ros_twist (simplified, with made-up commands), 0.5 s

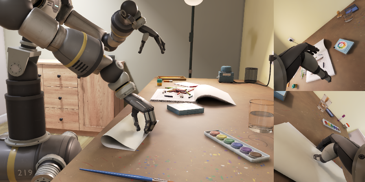R 538 -398 763, 0 0 -100, 95 -32 0, 17, tips 12 25 105, 17 54 105, 3 54 105, -11 55 102, -24 56 92. L 596 -37 985, 0 0 -100, -100 0 0, 81, tips 13 10 103, 18 -89 104, 3 -90 105, -11 -90 102, -24 -88 86. Camera 481 -1168 1031, 5 98 -19, 100 -5 1

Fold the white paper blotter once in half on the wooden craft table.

right_twist: {linear: {x: 0.010, y: -0.005, z: -0.001}, angular: {x: -0.07, y: -0.20, z: -0.08}}
right_gripper: {position: 0.034}
right_thumb: {thumb_x: 0.001, thumb_y: -0.019, thumb_z: 0.000}
right_index: {index_x: 0.000, index_y: 0.017, index_z: 0.000}
right_middle: {middle_x: 0.000, middle_y: 0.016, middle_z: 0.000}
right_ring: {ring_x: 0.000, ring_y: 0.015, ring_z: 0.000}
right_little: {little_x: 0.002, little_y: 0.017, little_z: 0.000}
left_twist: {linear: {x: 0.000, y: 0.000, z: 0.000}, angular: {x: 0.00, y: 0.00, z: 0.00}}
left_gripper: {position: 0.081}
left_thumb: {thumb_x: 0.000, thumb_y: 0.000, thumb_z: 0.000}
left_index: {index_x: 0.000, index_y: 0.000, index_z: 0.000}
left_middle: {middle_x: 0.000, middle_y: 0.000, middle_z: 0.000}
left_ring: {ring_x: 0.000, ring_y: 0.000, ring_z: 0.000}
left_little: {little_x: 0.000, little_y: 0.000, little_z: 0.000}
